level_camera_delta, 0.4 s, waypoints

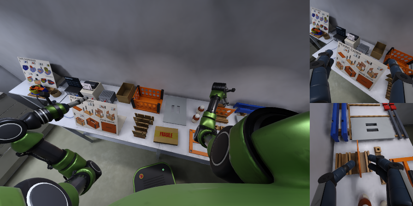R 585 688 501, 59 76 -26, -26 -12 -96, 30, tips 0 -24 145, 12 23 147, -12 23 147. L -442 433 321, -20 54 82, 97 0 24, 126, tips 0 75 145, 12 -74 147, -12 -74 147. Base. Camera 899, 0 81 58, 100 0 0

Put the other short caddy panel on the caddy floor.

R530538494500506499501t500500500i500500500m500500500 L500500500500500500500
